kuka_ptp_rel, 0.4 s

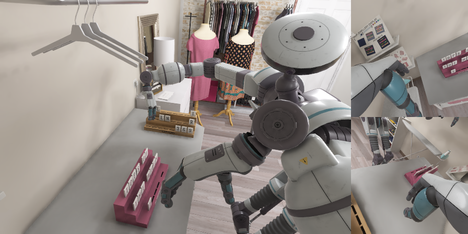R joints 108 66 -92 80 120 -82 -96, 679 -485 209, 3 -10 -99, -25 96 -11, 23, tips 21 36 153, 29 80 155, 5 80 154. L joints 33 78 30 140 84 -98 44, 459 380 496, -1 -1 -100, -100 1 1, 119, tips 21 14 152, 30 -130 154, 6 -130 154. Torso joints 459. Base. Camera 529 699 894, -1 -87 -50, -100 -2 5

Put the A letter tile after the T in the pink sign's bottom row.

R: PTP_REL {A1 -0.14, A2 0.65, A3 0.18, A4 -15.11, A5 2.23, A6 -1.46, A7 -2.29}
L: PTP_REL {A1 0.13, A2 0.15, A3 0.04, A4 -0.06, A5 0.15, A6 0.05, A7 0.03}
SET_torso({t1 -1.0})
